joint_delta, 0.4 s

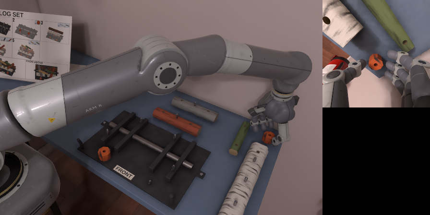R joints 35 70 -3 37 -17 76 -104, 713 -475 38, 13 -8 -99, 70 71 4, 50, tips 0 -38 176, 30 35 178, 0 35 178, -30 35 178. Torso joints 725. Base. Camera -12 -451 640, 67 39 -64, 53 -85 3

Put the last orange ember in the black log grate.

R500510501494502493503498t500502500i500500500m500500500r500500500 B500500500
